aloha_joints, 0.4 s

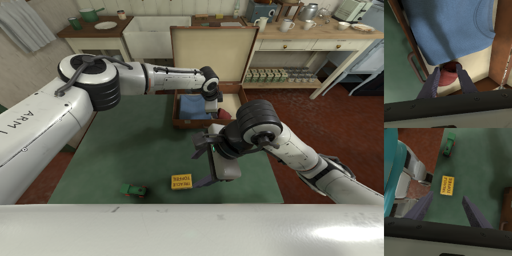R joints 38 23 -50 136 -116 107 172, 268 -15 145, -3 38 -93, 100 8 0, 80. L joints 87 -6 -112 56 90 -49 151, 587 -117 72, 29 -26 -92, 95 -4 31, 45. Torso joints 402. Base. Head 0 55. Camera 142 0 560, 57 0 -82, 0 -100 0
[1.525, -0.105, -1.950, 0.979, 1.578, -0.859, 2.632, 0.35, 0.661, 0.406, -0.881, 2.379, -2.029, 1.865, 3.005, 0.63, 0.402, 0.000, 0.000, 0.000, 0.000, 0.960]

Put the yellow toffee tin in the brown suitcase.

[1.592, -0.060, -1.960, 1.077, 1.601, -0.869, 2.672, 0.35, 0.661, 0.406, -0.882, 2.379, -2.030, 1.865, 3.005, 0.63, 0.402, 0.000, 0.000, 0.000, 0.000, 0.959]
